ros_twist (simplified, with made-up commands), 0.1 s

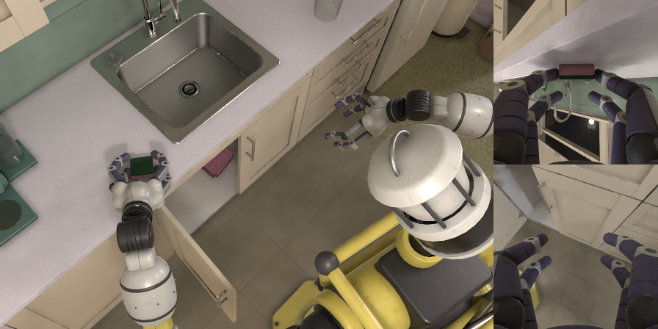R 640 -346 591, 54 41 -73, 61 -79 1, 125, tips 29 -75 235, 29 75 235, -29 75 235, -29 -75 234. L 779 413 791, 81 -37 -46, 43 90 2, 71, tips 29 50 235, 29 -47 234, -29 -45 234, -29 45 234. Camera 18 532 2141, 38 -27 -89, -54 -84 2

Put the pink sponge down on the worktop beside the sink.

right_twist: {linear: {x: 0.000, y: -0.001, z: 0.000}, angular: {x: 0.00, y: 0.00, z: 0.00}}
right_gripper: {position: 0.125}
right_thumb: {thumb_x: 0.000, thumb_y: 0.000, thumb_z: 0.000}
right_index: {index_x: 0.000, index_y: 0.000, index_z: 0.000}
right_middle: {middle_x: 0.000, middle_y: 0.000, middle_z: 0.000}
right_ring: {ring_x: 0.000, ring_y: 0.000, ring_z: 0.000}
left_twist: {linear: {x: 0.022, y: 0.045, z: 0.001}, angular: {x: 0.00, y: 0.00, z: 0.00}}
left_gripper: {position: 0.056}
left_thumb: {thumb_x: 0.000, thumb_y: 0.000, thumb_z: 0.000}
left_index: {index_x: 0.000, index_y: 0.000, index_z: 0.000}
left_middle: {middle_x: 0.000, middle_y: 0.000, middle_z: 0.000}
left_ring: {ring_x: 0.000, ring_y: 0.000, ring_z: 0.000}
